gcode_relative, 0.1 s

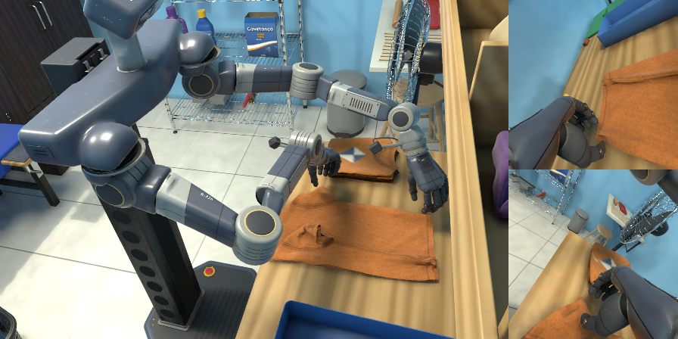R 408 180 72, 1 0 -100, 18 98 0, 34, tips 15 22 125, 21 71 126, 4 71 125, -12 72 122, -28 74 109. L 690 131 66, 4 3 -100, -61 79 0, 34, tips 15 -23 124, 21 -71 125, 4 -71 125, -12 -72 121, -28 -74 109. Base. Camera 605 -729 922, -30 70 -65, 95 30 -12

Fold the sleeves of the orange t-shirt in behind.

T1 G91 G1 X0.3 Y-1.0 Z-4.6 A-0.1 B0.0 C0.4 S34.4
T2 G91 G1 X0.6 Y-0.5 Z-4.5 A0.0 B0.0 C0.0 S33.5
